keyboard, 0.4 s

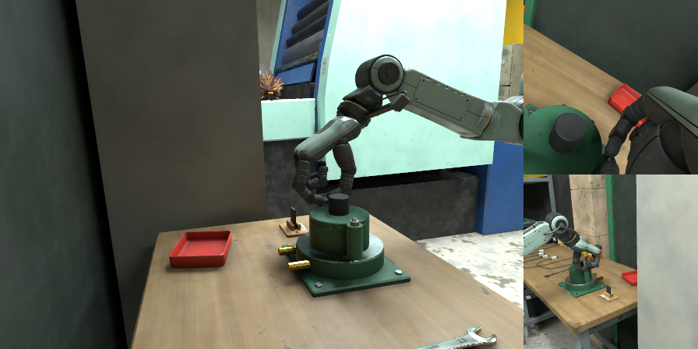R 105 198 633, 1 100 -10, -99 0 -14, 0, tips 23 42 129, 27 67 131, 8 53 81, -13 48 72. Camera 1110, -1 21 98, 100 5 0

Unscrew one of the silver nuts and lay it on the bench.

> s1 q31 middle 0 1 -2 ring 0 1 -2
